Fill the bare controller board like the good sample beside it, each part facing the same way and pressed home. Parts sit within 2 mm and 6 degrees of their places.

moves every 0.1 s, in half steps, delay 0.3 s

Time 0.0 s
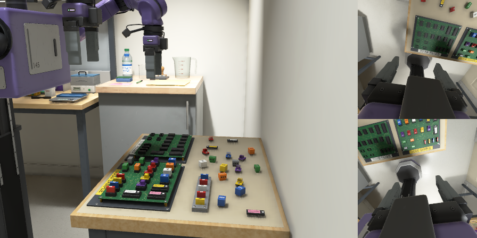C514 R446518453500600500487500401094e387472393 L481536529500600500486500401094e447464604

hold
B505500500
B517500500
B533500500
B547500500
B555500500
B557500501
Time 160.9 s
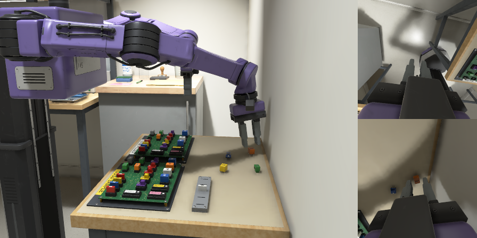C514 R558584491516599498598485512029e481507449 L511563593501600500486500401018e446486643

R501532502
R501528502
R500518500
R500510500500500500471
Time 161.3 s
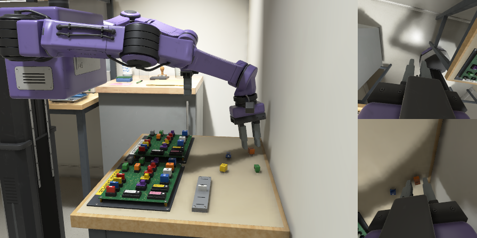C514 R558587491516599498598485512029e480509450 L511563593501600500486500401018e446486643

hold
hold
hold
R500496500
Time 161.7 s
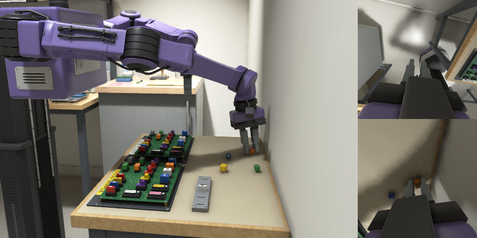C514 R558589491516599498598485512015e480510451 L511563593501600500486500401018e446486643

R500472500e500490489
R498446501500498500500
R484444509498488501500
R462462517497474503500
R430484534494450507500
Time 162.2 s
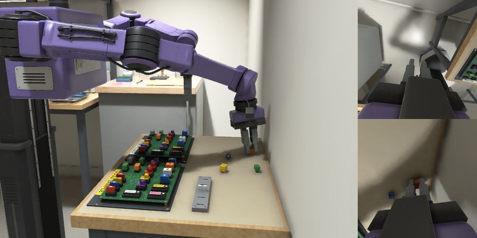C514 R558587491516599498598485512014e480508449 L511563593500600500486500401018e446486643

R403494549492430507500e495478455
R378492561493412509500e492480454
R364484569493402509500e493480462
R357476572493398509500e495482472
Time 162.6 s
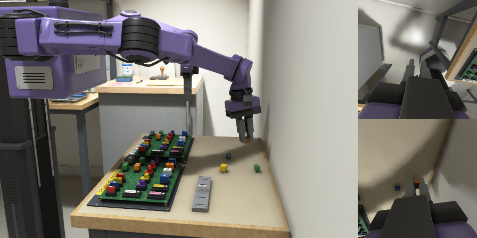C514 R553581494515599498596486525014e480504445 L511563593500600500486500401018e446486643

R357474572493396509500e495482483 Le500498500
R366480569495404509500e498490494
R380492561497414508500 Le498506501
R407504548499432507500
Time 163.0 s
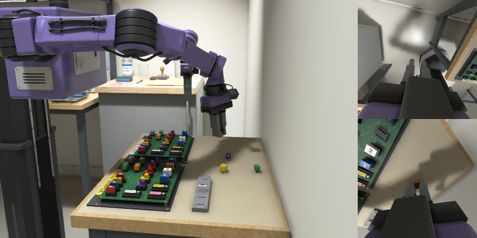C514 R531579504511599501570492571014e479500438 L511563593500600500486500401018e446486643

R433516533500452504500e502514506
R462534517501472502500e504530505
R484542509
R494534502
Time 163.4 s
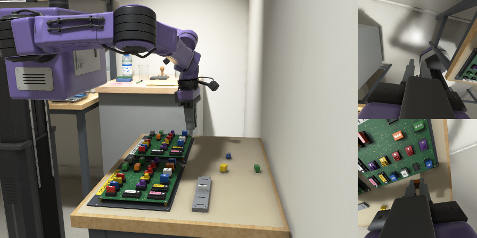C514 R509577515506600502522496597014e479499438 L511563593501600500486500401018e446486643

hold
R500504500500500500500
hold
hold
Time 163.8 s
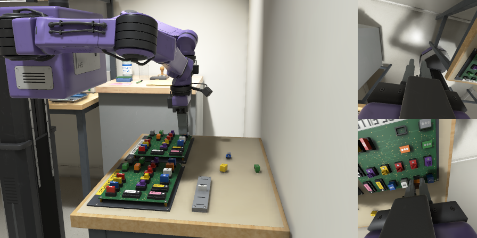C514 R506583517505600503514496599014e479503438 L511563593501600500486500401018e446486642

hold
R502500499496500501500
R502502499494500502500
R502506499
R502510499496500501500
R501508497
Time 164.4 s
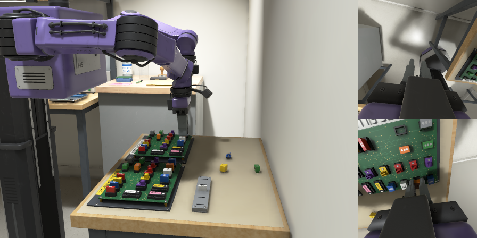C514 R506583517505600502514497599014e479503439 L511563593501600500486500401018e446486643

R500506496
R500504500
R501506504
R501512502
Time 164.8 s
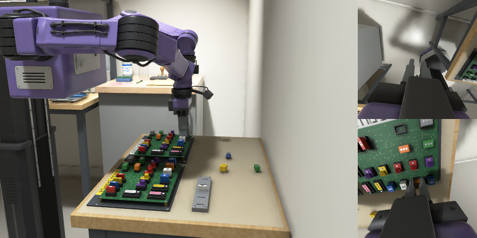C514 R506584517504600500514499599014e480504441 L511563593501600500486500401018e446486643

R500518500
R500522500
R500528500
R500530500500500500500
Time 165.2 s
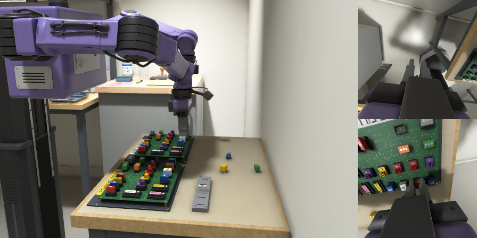C514 R506585517504600500514500599014e480504441 L511563593501600500486500401018e446486642

R500526500
R502510499
R502496499e499500492
R502492499e500500494
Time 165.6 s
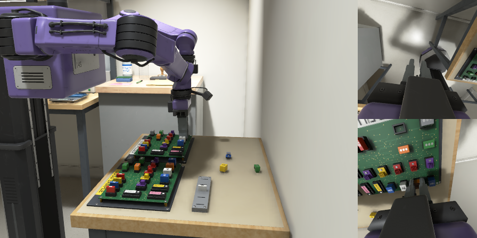C514 R506585517505600499514500599014e480504441 L510563593501600500486500401018e446486643

hold
hold
hold
hold
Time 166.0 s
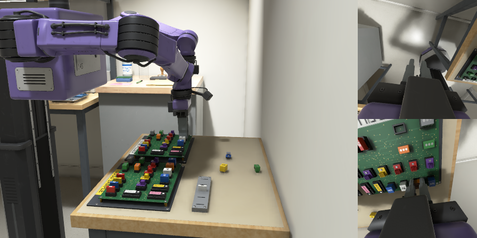C514 R506585517504600499514500599014e480504441 L511563593500600500486500401018e446487643

hold
R502492499501500502510
hold
hold
R498500501
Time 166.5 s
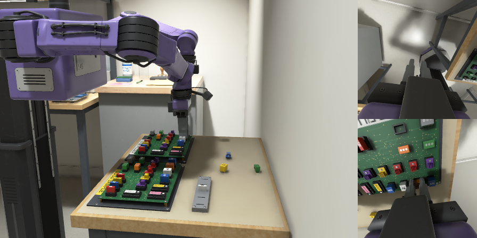C514 R506585517505600499514500599017e480504441 L511563593500600500486500401018e446487643

R498490501
R498474501
R504464494500508500500
R512468482501524497500
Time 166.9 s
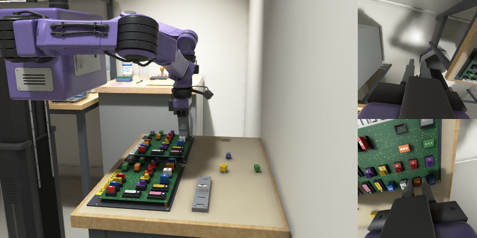C514 R506584517504600500514500599024e480503441 L511563593500600500486500401018e446487643

R528480463501550497509e494482474
R546492443503580497500e491482467
R562498424505606496500e489480461
R572500411507624495500e486474458
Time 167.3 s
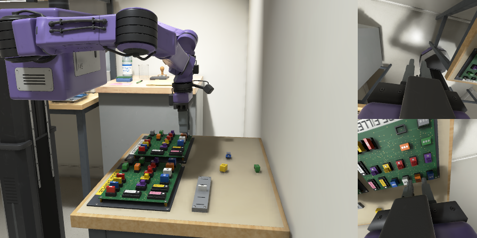C514 R508579514505600500526499597034e479499439 L511563593501600500486500401018e446487643

R574502406508634493500e487480462
R576510403508638493500e486482465
R577520402510638494500e489490472
R579526402512638493500e490496476
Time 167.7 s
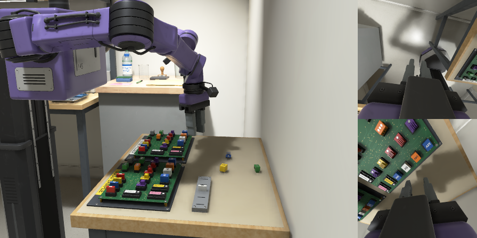C514 R518579503507600500573496568033e478497434 L511563593500600500486500401018e446487643

R579524402512638493500e493500481
R579514402512638493500e495500487
R577504402514638492500e496498489
R577500402516638491500e497498493
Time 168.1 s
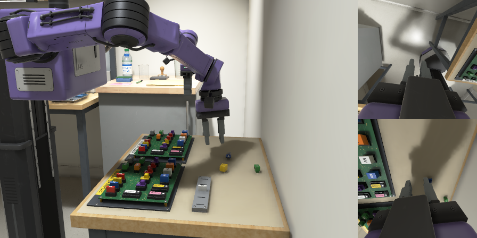C514 R531582487510600499599490493033e476495428 L511563593501600500486500401018e446487643

R574498406516632491500e499500496
R569500414514622492500e501506504
R556500430512600493500
R541504447509576494500
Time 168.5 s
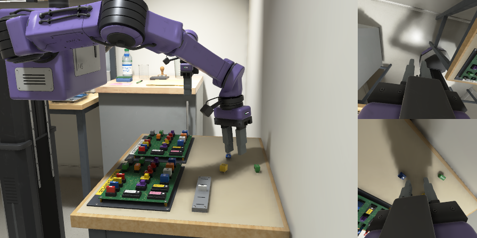C514 R544583470513599499563491423033e475495426 L511563593501600500486500401018e446487643

R526504468507548495500
R513504484
R504500494
hold
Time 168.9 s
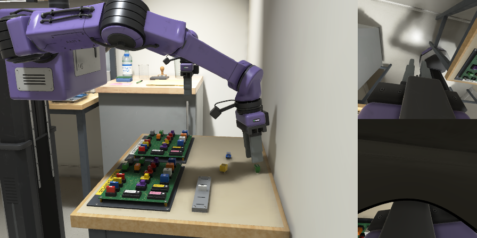C514 R554584458515599498508496400033e476496427 L511563593501600500486500401018e446487643

hold
hold
R501512502500500500500
R499524503
R499532503
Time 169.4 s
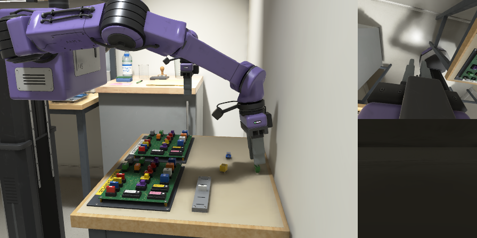C514 R555584457516599498504497400033e476496427 L511563593501600500486500401018e446487643

R498528501
hold
R500508500500500500467
hold
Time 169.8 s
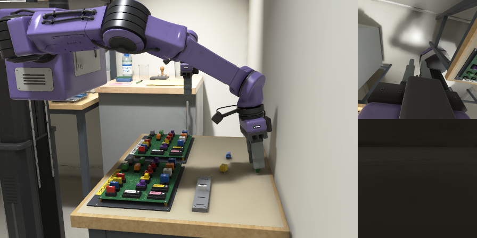C514 R555588458516599498504497400033e476498428 L511563593500600500486500401018e446487643

R500502500
hold
R500496500
R500472500
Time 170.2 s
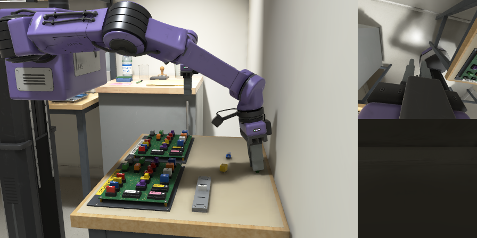C514 R555589458516599498504497400018e476499429 L511563593501600500486500401018e446487643

R498448501e492474486
R485444510500502500500
R467462524
R439482548500504500500
R415494568501506502500
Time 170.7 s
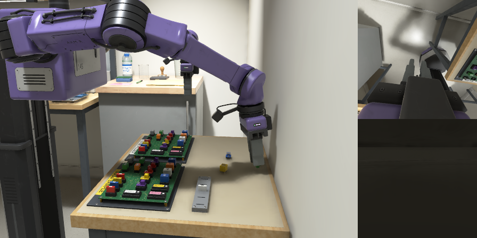C514 R554583458516599498504497400018e475495427 L511563593500600500486500401018e446487643

R394492585501508502500e487444499
R381488595501508502500e486440508
R374478600501508502500e485434517
R372474600501508502500e486430529
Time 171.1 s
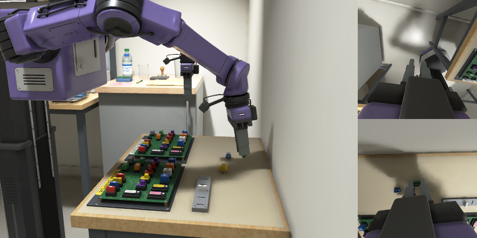C514 R544580466516599498502497400018e474489426 L511563593500600500486500401018e446487643

R372478600501510502500e491436542
R372488600501510502500e495446552
R372496600500508500500e498452565
R373498602500508500500e499458578
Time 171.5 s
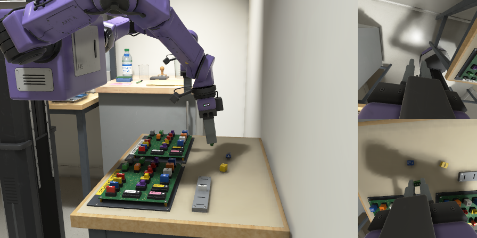C514 R523577482516599497497498400018e471478428 L511563593500600500486500401018e446487643

R373500602500508500500
R374500600501508502500
R384500592501508502500e491472592
R396502580503508501500e490482584
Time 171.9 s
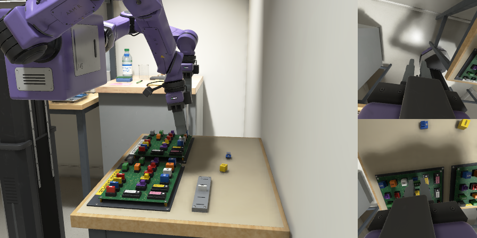C514 R502576499516599496492497400018e471469438 L511563593500600500486500401018e446487643

R421508562e492492568
R442518544e496500555
R469530525e504512542
R485538512e509520529
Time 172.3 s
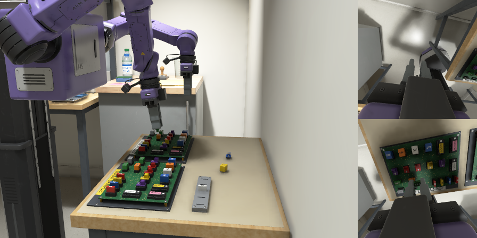C514 R481576515515599496486498401018e469463457 L511563593500600500486500401018e446487643

R496532501
hold
hold
hold
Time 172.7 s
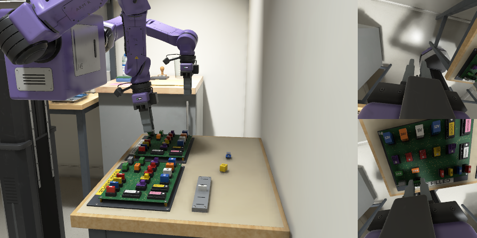C514 R477582518515599496486498401018e469466463 L511563593501600500486500401018e446487643

hold
R500504500498500501500
R502510499
R501510497
R499508498
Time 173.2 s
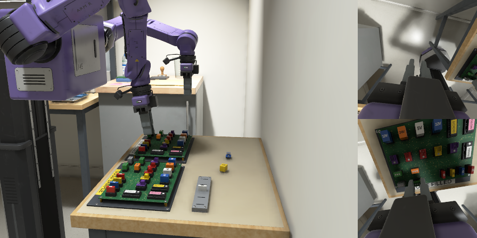C514 R477582518515599496486498401018e470466464 L511563593501600500486500401018e446487643

R500504500
R500506504
R501512502
R500518500
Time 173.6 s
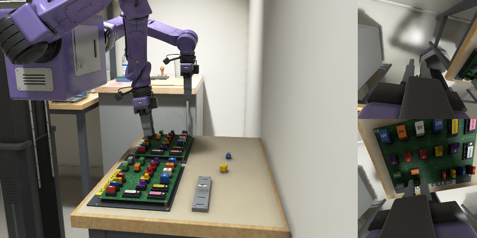C514 R477584518515599496486498401018e470467465 L511563593501600500486500401018e446487643

R500524500
R500530500
R500530500
R500526500
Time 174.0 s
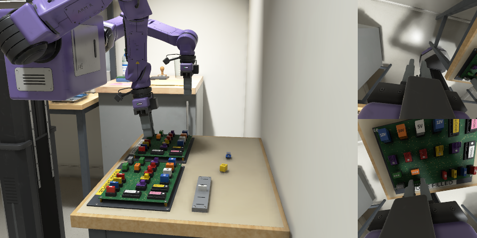C514 R477584518515599495486497401018e470467466 L511563593501600500486500401018e446487643

R500510500
R500494500e501500491
R500492500e501500491
Re501500493
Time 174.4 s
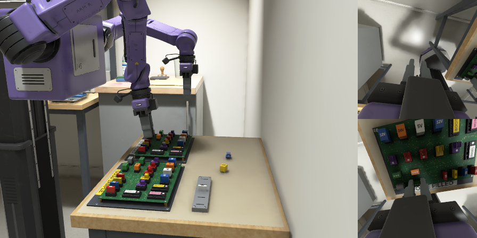C514 R477585518516599496486498401018e470467466 L510563593501600500486500401018e446487643

hold
hold
hold
hold
